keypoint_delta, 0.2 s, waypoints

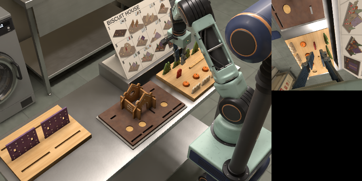R 217 1057 1300, 12 98 14, -70 -1 71, 26. Base. Camera 1196, 0 70 71, 100 0 0

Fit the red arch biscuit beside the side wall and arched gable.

R491523486504500502504500502 B500500500
